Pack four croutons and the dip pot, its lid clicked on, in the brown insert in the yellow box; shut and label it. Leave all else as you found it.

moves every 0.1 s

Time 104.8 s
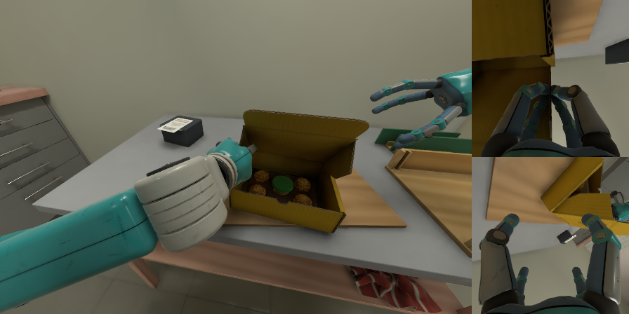C535 R581531328430567525435426518120t500433623i567500623m500567623r434500623e616457254 L504548323531535588421562503002t500507622i509500622m500492622r492500622e418547259 E517535

R460493520496497502500 L500503500499501501500i486503491m501510495r510503495
R451495516 Li486503491m501510495r510503495
R447497512 Li486503492m501510495r510503495
R446500510 Li486503492m501510496r510503495
R448503507 Li486503492m501510496r510503495
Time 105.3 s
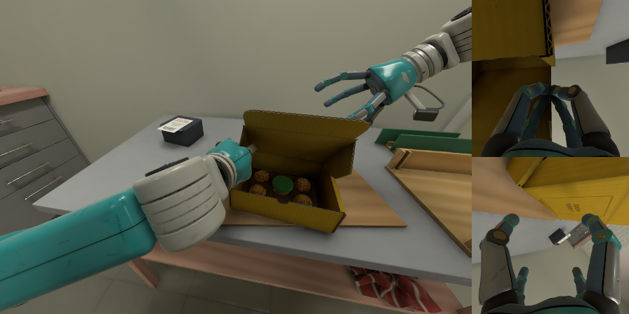C535 R555529338429567521436426519120t500433623i567500623m500567623r434500623e602458265 L504548323532535588421562504002t500507622i509500622m500492622r492500622e418547259 E517535

R451506504 Li486503491m501510495r510503495
R460508499 Li486503491m501510495r510503495
R471509495 Li486503491m501510495r510503495
R483507494 Li486503491m501509495r510503495
R491505495 Li486503491m501509495r510503495
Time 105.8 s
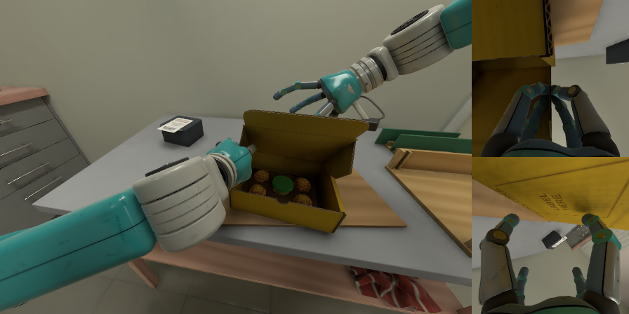C535 R536534338429567521436426519120t500433623i567500623m500567623r434500623e594459270 L504548323532535588421562504002t500507622i508500622m500492622r492500622e418547259 E517535

R497502497 Li486503491m501509495r510503495
Li486503491m501509495r510503495
Li486503492m501509496r510503496
Li486503492m501509496r510503496
Li486503491m501509495r510503495
Li486503491m501510495r510503495
Li486503491m501510495r509503495
Li486503491m501509495r509503495
Ri502500500 Li486503491m501509495r509503495
Li486503491m501509495r509503495
Li486503491m501509496r509503495
Li486503492m501509496r509503496
Lt500494497i492502496m501505498r505502498
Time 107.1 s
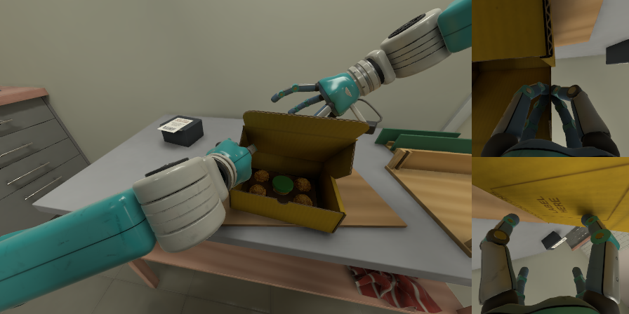C535 R535535337429567521436426519120t500433623i566500624m500567623r434500623e594460270 L504549323532535588421562504003t500508623i509500623m500492622r492500622e418547259 E517535

Lt500499500i499500500m500501500r501500500
Ri502500499 Lt500501500i501500500m500499500r499500500
Lt500502500i502500500m500497500r497500500
Ri503500499 Lt500504499i503500499m500496499r496500499
Lt500508500i508500500m500492500r492500500
Lt500512500i511500500m500490501r489500501
R500499499 Lt500508500m500493501r492500501
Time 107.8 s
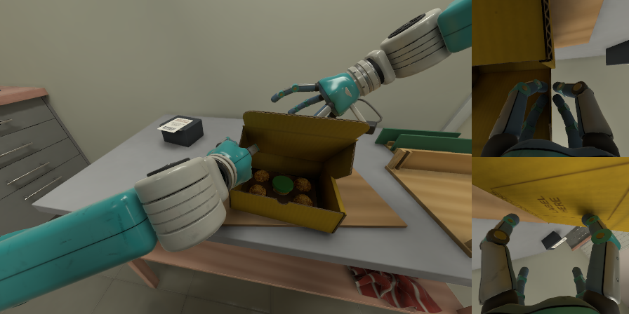C535 R535535337429567521436426519120t500433623i567500623m500567623r434500623e594460269 L504549323532536588421561504019t500517623i516500622m500484622r484500622e418547259 E517535

Li504500501r496500501
hold
hold
L499498498t500500501
L497497493500501500500
L494496484500502500500
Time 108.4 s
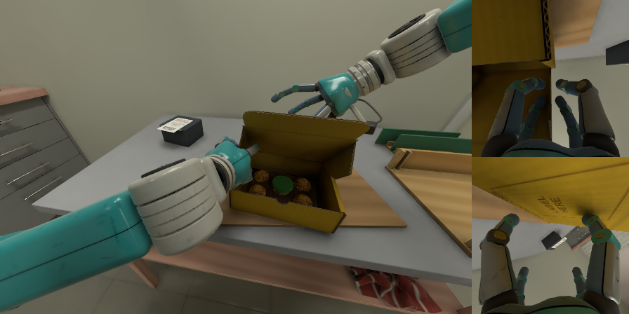C535 R535535337429567521436426519120t500433623i567500623m500567623r434500623e594460269 L503549321532536588421561504027t500521623i520500623m500480623r480500623e417547259 E517535

L490496476500504500500
L487498470500506500500
L480498474500509500500
L469496485500513500500
Ri502500499 L459495497500516500500e430466513
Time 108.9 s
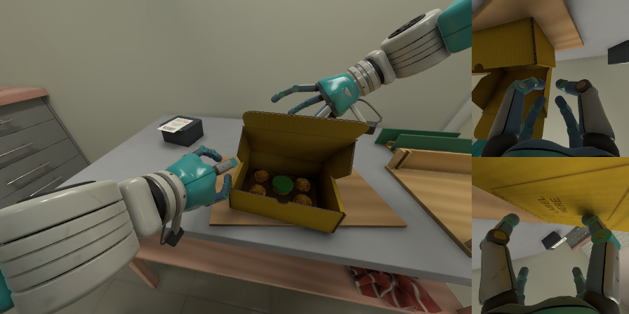C535 R535535337429567521436426519120t500433623i567500623m500567623r434500623e594460269 L491548310547536580423561518027t500521623i520500623m500480623r480500623e399543253 E517535

L452493507500518500500e422448520
R499501500501500500500 L454491510497519499500e427435522
R500504500503500499500 L464488507491517498500e444432525
R500508501504500499500 L476485504485514498500e463434530
R501512502506500498500 L488484502480511498500e479437535
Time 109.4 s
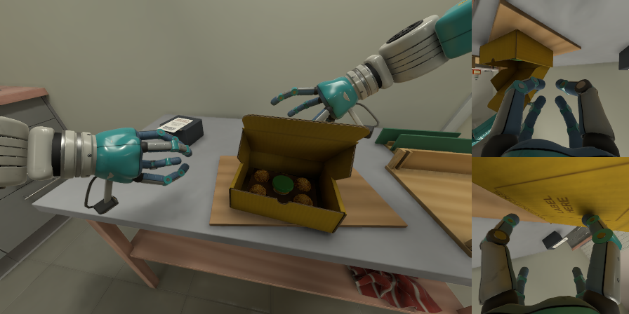C535 R535537338429567524435426516120t500433623i567500623m500567623r434500623e594461269 L473542313570545555433567530027t500521623i520500623m500480623r480500623e366510267 E517535

R500514502507500498500 L495484500478509499500
R500513502506500498500 L497485499480507499500
R500513503503500499500i502500500 L498488498485505499500
R499512504499500500500 L498493499492503499500
R499512504496500501500 L499497500497501500500
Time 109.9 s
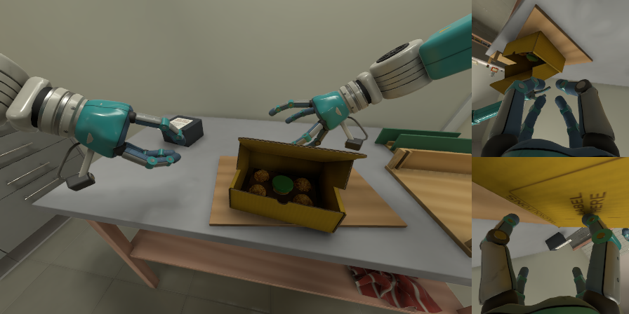C535 R535544340430567526434426513120t500433623i567500623m500567623r434500623e593467270 L472537312575556534436575517027t500521623i520500623m500480623r480500623e363486280 E517535

R499511505496500501500 L499499500499500500500
R499511504496500501500
R499510502496500501500
R498507500497500500500 L500499499
R498506497i499500501
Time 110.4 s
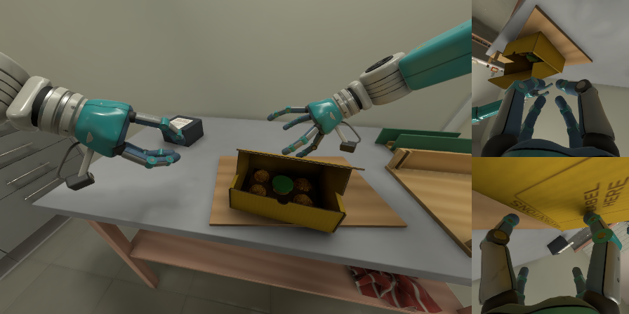C535 R535548342429567521436426519120t500433623i569500623m500567623r434500623e588474272 L472537312575557533436575517027t500521623i520500623m500480623r480500623e363486280 E517535

R498504495
R497503493i498500501
R497502493501500500500
R497501495
R497502496i502500499
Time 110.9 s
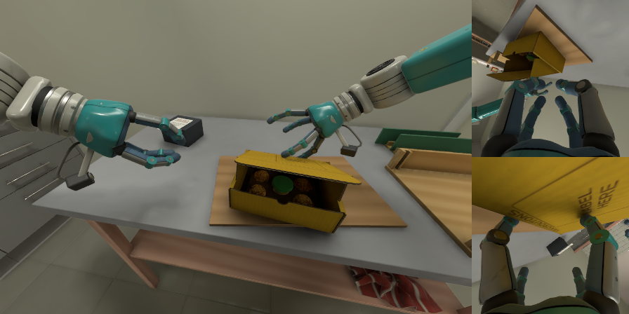C535 R535549340428567521436426519120t500433623i564500624m500567623r434500623e590473271 L472537312575557533436575517027t500521623i520500623m500480623r480500623e363486280 E517535

hold
R498501498
Ri504500499
hold
Ri505500498 L501497499498501500500t500507500i507500500m500492500r493500500
L504494498493503500500t500515500i516500500m500484500r484500500
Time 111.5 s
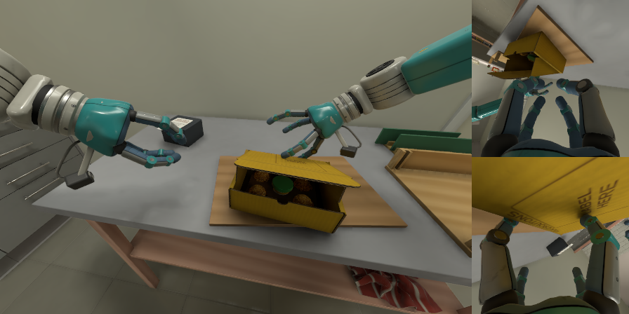C535 R535549340429567521436426519120t500434624i564500623m500567623r434500623e590473271 L472536312576558531436575515034t500524624i523500623m500477623r477500623e364485281 E517535

Ri506500498 L506492497489504499500t500522500i523500500m500477501r477500500
R499499498 L508489496486505499500t500525500i527500500m500473501r473500500
Ri506500499 L508488495484506499500t500527500i528500500m500472500r472500500
Ri505500499 L508488496484506499500t500527499i528500499m500472499r472500499
L507489497486505499500t500522499i523500499m500477499r477500499
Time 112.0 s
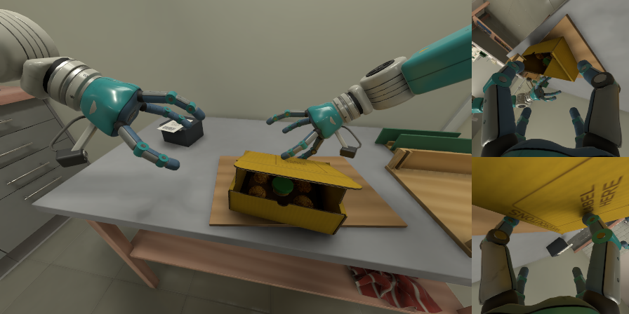C535 R534549339429567521436426519120t500434624i568500623m500567623r434500623e590473271 L476531309578562507438578501114t500564624i563500624m500437624r437500624e369470290 E517535

L507489498487504499500t500512499
L507490497487505499500
L509488495483506499500t500501500
R499498499i503500499 L512484493479508498500
Re498498501 L514482493477509497500
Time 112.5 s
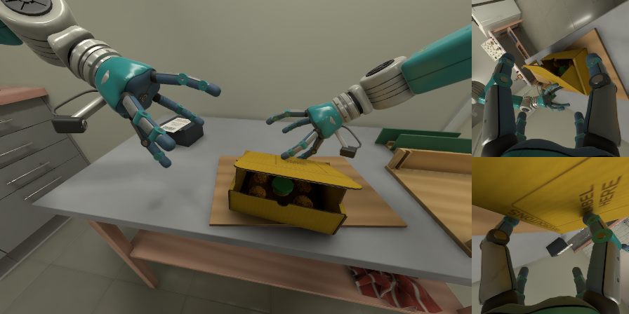C535 R534549339429567521436426519120t500434624i568500623m500567623r434500623e590473271 L482525307578558478438577483126t500573623i573500623m500427623r427500623e374470295 E517535

Ri502500499 L514483494476509497500
L513483494476509498500
Ri501500500 L514483494477508498500
L522487492481506499500
Ri500500501 L532492490488505499500e529521517
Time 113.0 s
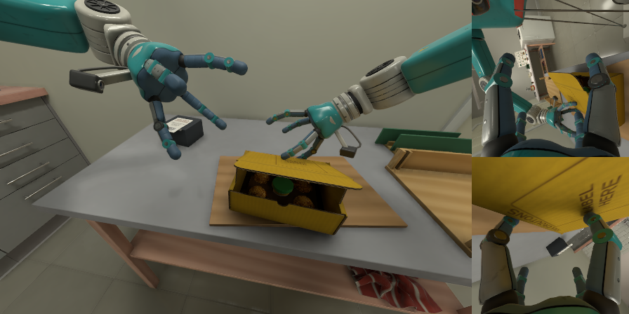C535 R534549339429567521436426519120t500433623i569500623m500567623r434500623e590472271 L492517303574540447436567462126t500573623i573500623m500427623r427500623e384480303 E517535

L541496488494503499500e532520517
Ri499500500 L547500486e537514518
Ri498500500 L551500486e540508518
L551500487e542506516
Ri499500500 L549501487e544503514
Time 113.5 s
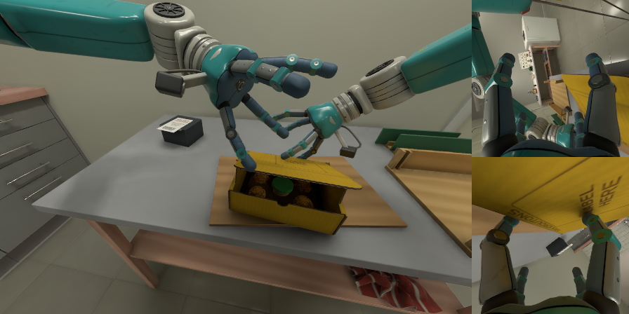C535 R534549339429567521436426519120t500433623i567500623m500567623r434500623e589472271 L518517295573538444436566461126t500573623i573500623m500427623r427500623e406487313 E517535

L547502488
L540503493
L531505499
L522506503
L515507504501499500500
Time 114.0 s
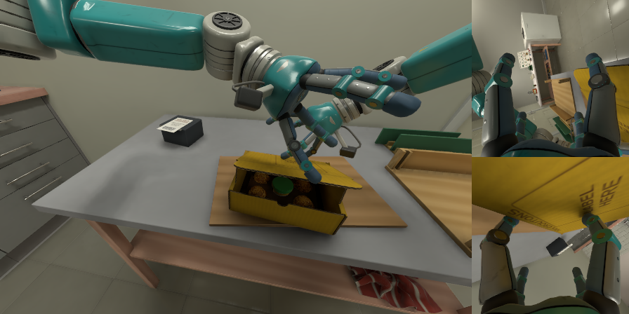C535 R534549339429567521436426519120t500433623i567500623m500567623r434500623e589472271 L537521294574538444436567461126t500573623i573500623m500427623r427500623e425490316 E517535

L509508503503499500500
L503510502504500499500
L499512499507500498500
L497514495511500497500
L497514493516500495500e495495501
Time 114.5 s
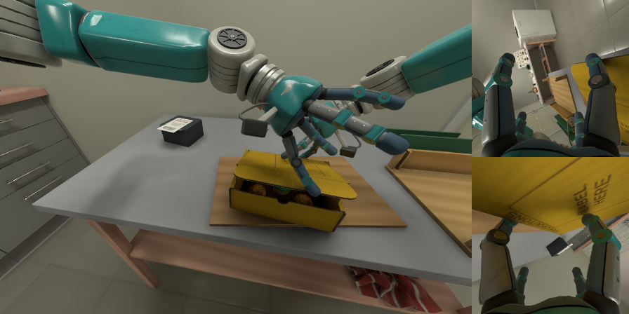C535 R535549340429567521436426519120t500433623i567500623m500567623r434500623e590472272 L538527293575542449439573470126t500572623i573500623m500427623r427500623e427493315 E517535

L497514493521500494500
L498514495523500494500
L498515498524500493500
Rt500501500 L500514505524500492500
L502513511523500493500
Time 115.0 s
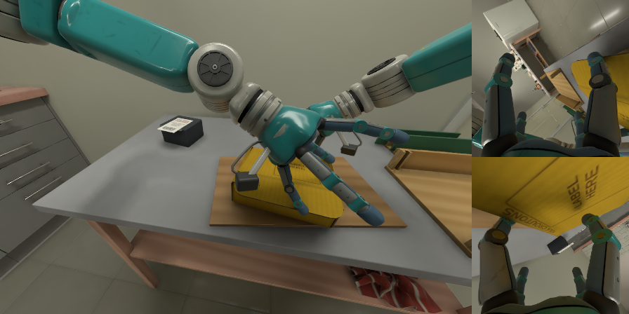C535 R536549342430567523434426515123t500430622i567500623m500567623r434500623e589473272 L537537289580550466447584498126t500575622i573500623m500427623r427500623e427485317 E517535

Rt500504500 L504510518521500493500t500497501
L505506518516502495500t500496501e507490502
Rt500503501 L504503513509502497500
Rt500503501 L503500511t500496501
L502499507t500496502
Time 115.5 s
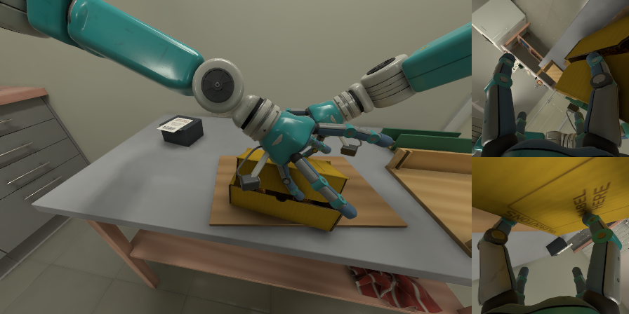C535 R535549340429567521436426518121t500432623i567500623m500567623r434500623e590472271 L539540297583550474451586513126t500573622i573500623m500427623r427500623e429483318 E517535

Rt500504501 Lt500496502
Ri499500501 L500497501
hold
hold
Ri498500501
L501497501
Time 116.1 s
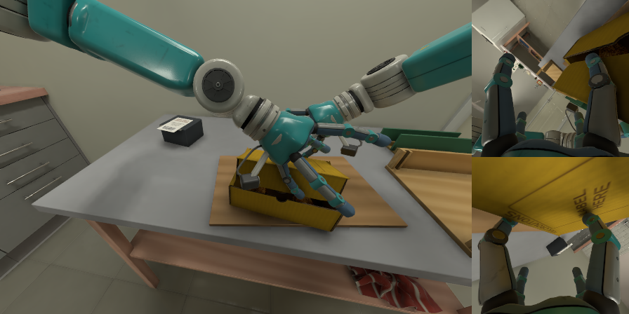C535 R535549340429567521436426518120t500433623i568500623m500567623r434500623e589472271 L539540297583550474451586514126t500573623i573500623m500427623r427500623e429484317 E517535

R498502497
R498503497t500504502
R497505497
R497507497i497500500
R497509497
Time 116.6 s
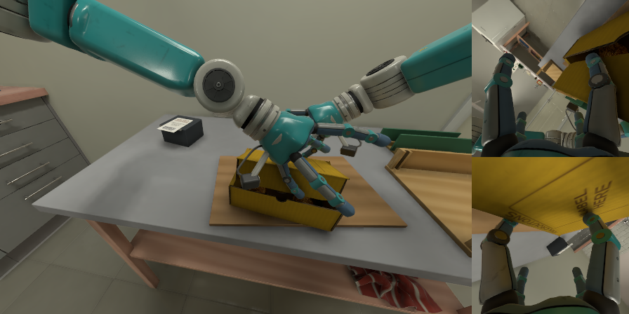C535 R535549340428567521436425519119t500434624i569500623m500567623r434500623e589473272 L539540297583550475451586514126t500573623i573500623m500427623r427500623e429484318 E517535

R497511498i496500501 L500497500
R498511497t500502500i495500502 L499496499
R498511497i493500502 L499495498
R498510496t500499499i492500502 L498493492
R498510496t500498499i491500503 L496491487e526445505
